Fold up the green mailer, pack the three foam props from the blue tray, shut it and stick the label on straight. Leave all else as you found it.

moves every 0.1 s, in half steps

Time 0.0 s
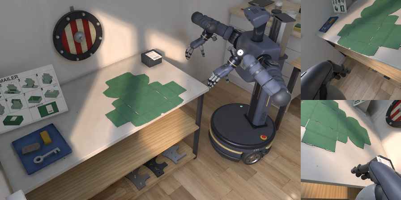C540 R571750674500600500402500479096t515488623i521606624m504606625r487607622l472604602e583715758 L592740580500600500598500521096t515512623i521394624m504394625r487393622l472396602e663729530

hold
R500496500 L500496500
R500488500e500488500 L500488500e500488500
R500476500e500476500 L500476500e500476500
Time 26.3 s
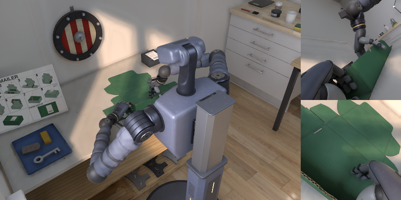C540 R500773590511596476441526576096t515493623i521603625m504605625r488603622l472602603e589706595 L460775563538571559461570440015t515468624i521439625m504437625r487437622l472435609e430759444

Rt500502501m501496503 L524500561499564497500
Rt500501501m501496503 L539500548498552499500m500502500
L548500530499534502500i501497501m500502499
L547502514499518502500
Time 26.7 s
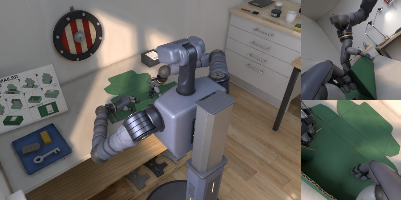C540 R500773590511596476441526576096t516493624i521603625m504604626r488603622l472602603e589706595 L468774572558570541442571460014t515468624i521440625m504437626r487437622l472435609e431757468

L539504501498508499500i501497501
L528504498
Rm500496502
L478500500500494500500i500499500
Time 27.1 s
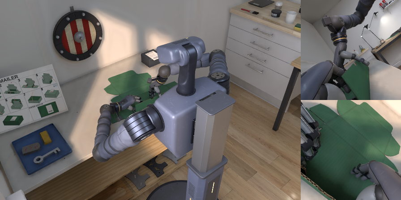C540 R500773590511596476441526576096t516492623i521603625m504604626r488603622l472602603e589706595 L474774572560570539441571461015t515468624i521438626m504438625r487437622l472435609e432758469

L434494499500484500500e485496475
L400490500499474502500e479494465
L388488505499464502500i499500500
Rt499502500m500495502 L396490516501460503500i500501500
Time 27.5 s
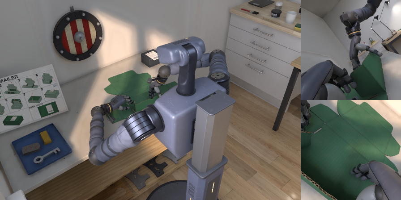C540 R500773590511596476441526576096t516493624i521603625m504604625r488603622l472602603e589706595 L455772572551571549449571451015t515468624i521437626m504438625r487437622l472435609e428756462

L414496525503458504500
L427502536503454508500
Rm500495503 L434506544505452512500
L441510547505452513500
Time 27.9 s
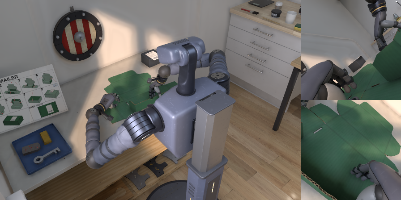C540 R500774590511596476441526576095t515494624i521603625m504604625r488603622l472602603e589706595 L437771579527571565464570438015t515468624i521438626m504438625r487437622l472435609e427756458

L448512548505452513500
L462508537505464509500
L483504521
L496504509501496503500
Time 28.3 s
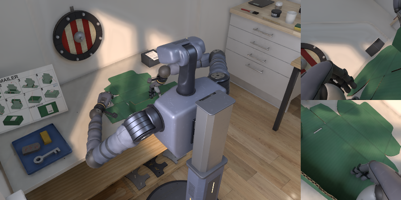C540 R500774590511596476441526576095t515494624i521603625m504604625r488603622l472602603e589706595 L428772586506570571476570433015t515468624i521438626m504438625r487437622l472435609e426755459

hold
Rm500494503 L501504503
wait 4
Rm500494504
hold
hold
Rm500494503
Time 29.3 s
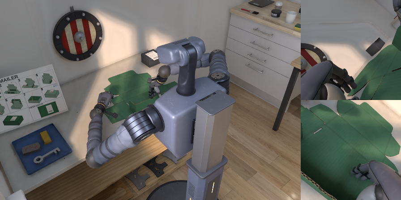C540 R500774590511596476441526576094t516495624i521603625m504604625r488603622l472602603e589706595 L428772586505570571476570433015t515468624i521438626m504438625r487437622l472435609e427755458

hold
hold
hold
Rt500501500
hold
hold
hold
Rm500494502
hold
hold
hold
hold
R511530492
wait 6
Rm501494503 L496506522498506499500
L492512539498512499500
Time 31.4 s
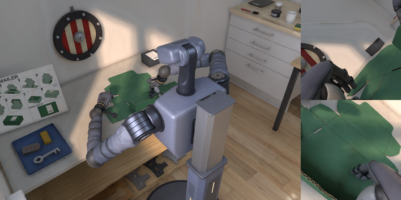C540 R500774590511596476441526576094t516495624i521603625m504604625r488603622l472602603e588706595 L428773588506571571475570433015t515468624i521438626m504438625r487437622l472435609e427756461

L496524531
Rm500494503 L500532513
L507522508500500500500
L513510511
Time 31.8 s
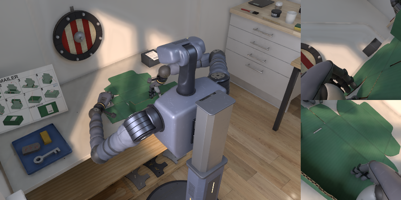C540 R500774590511596476441526576094t516495624i521603625m504604625r488603622l472602603e588706595 L428777592509570571472570434012t514465624i521438626m504438625r487437622l472435609e431758466

L517508515t501504501
L517506515
L518508513t503504501
L517510515
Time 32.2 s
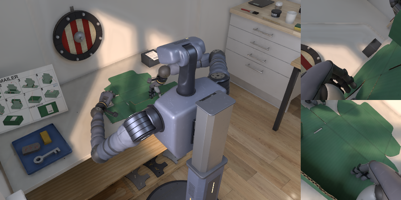C540 R500774590511596476441526576094t516495624i521603625m503604625r488603622l472602603e588706595 L430776593508570571472570434016t510469624i521438626m504438625r487437622l472435609e431757467

L515506514t507502501
R510530494 L514502513t509501501
L511500510t511499501
L510496507t512496501
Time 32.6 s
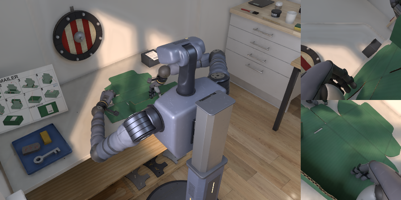C540 R500774590511596476441526576093t516495624i521603625m503603625r488603622l472602603e589706595 L431775594508571570472569434020t509473625i521438626m504438625r487437622l472435609e430756468

L512486508t513495500e499498502
R511530492m502495503 L515474510t513492500
L522460513501502498500t514489499
L524456514t514486498
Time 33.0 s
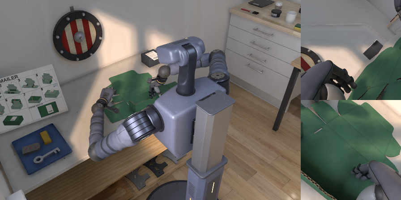C540 R500774590512596476441526577094t516494624i521603625m503602625r488603622l472602603e589706595 L432769595508571570472569434023t511476626i521438626m504438625r487437622l472435609e427754468

Rm502496503 L500478500t515485497
L473510482t514486496
L467540482t504495498
Rm502497502 L474558490t493504501
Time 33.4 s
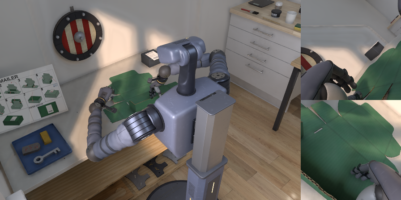C540 R500774590511596476441526577094t516494624i521603625m504602625r488603622l472602603e589706595 L429769592509570570472570434008t525461623i521438626m504438625r487437622l472435609e427754466

Rt498501500 L495552502t491506502
L509532509t493505501
Rm502497503 L524514519
L531502524
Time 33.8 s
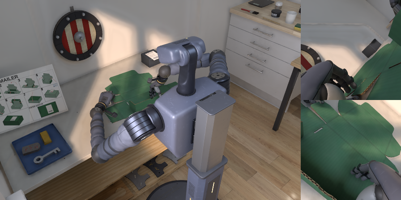C540 R501774590512596476442526577094t516494624i521603625m504603625r488603622l472602603e589706595 L430776593509570571472570434013t515466624i521438626m504438625r487437622l472435609e431757467

Rm502498503 L523498520t500502501
L508500511
Lt500501500
hold
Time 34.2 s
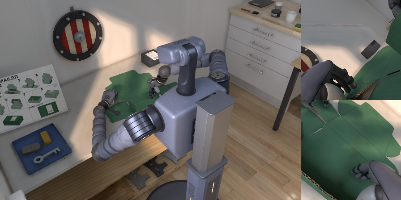C540 R500774590512596476442526577094t516494623i521603625m504602625r488603622l472602603e588706595 L433776595509570571472570434016t515469625i521438626m504438625r487437622l472435609e431757469

hold
hold
Rm502499502 L499504502t500499500
Rt498501500 L497504501
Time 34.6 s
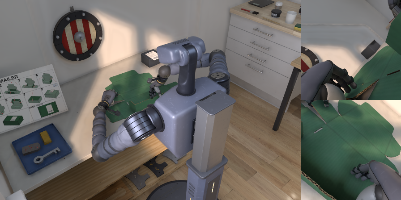C540 R500774590512596476442526577094t516494623i521603625m504602625r488603622l472602603e588706595 L433776595509570571472570434016t515469624i521438626m504438625r487437622l472435609e431757468

hold
Rm502500502
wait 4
Rm503501503
L500494504499502497500
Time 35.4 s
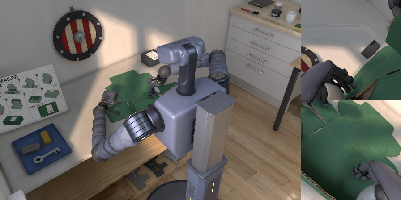C540 R500774590512596476442526577094t515494623i521603625m504602625r488603622l472602603e588706595 L433776595509570571472570434016t515469624i521438626m504438625r487437622l472435609e431757468

L503474508496506494500
L513456515495510491500
Rm503502502 L528446525495512487500
L543448534498514486500t501499500e499484539
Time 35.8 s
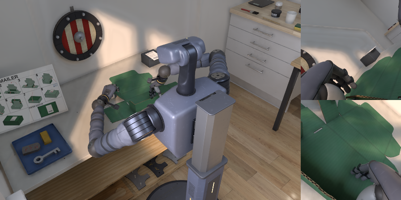C540 R500773590512596476442526577094t515493623i521603625m504602626r488603622l472602603e588706595 L438765598520571568472571435017t514470625i521438626m504438625r487437622l472435609e427752472

L559464542502514487500e519498547
L566486548501508489500t501498500
Rm503503501 L564512547495504497500t501497499
Rt499501501 L553534542487502505500
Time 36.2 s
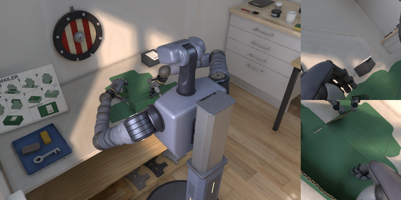C540 R501774590512596476442526577095t515493623i521603625m504603625r488603622l472602603e588706595 L453764607528571565472570435015t515468624i521438626m504438625r487437622l472435609e431751482

L541550534479500507500
Rt500502501m502503502 L526554524478498509500t501499500
L513550515483498507500
L505538509488500505500
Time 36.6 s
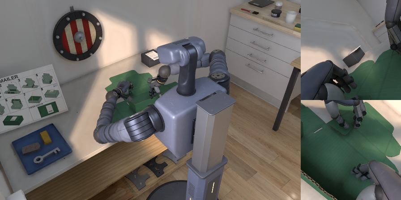C540 R501774590512596476442527577096t515493624i521603625m504603625r488603622l472602603e588706595 L458774611523581554468559426012t516465624i521438626m504438625r487437622l472435609e432747489

Lt500501500
L488494497501500498500t500504501
L463456480507500495500
L442434460512502495500t500504501
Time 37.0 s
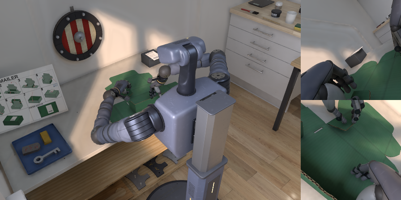C540 R501774590511596476442526577096t515493624i521603625m504603625r488603622l472602603e589706595 L453767607524579556469561427015t516467624i521438626m504438625r487437622l472435609e429746486

Rm502503502 L430446439512506493500
L429472423512510495500t499501500
L429494414511512496500
L433510409511508496500t500499500
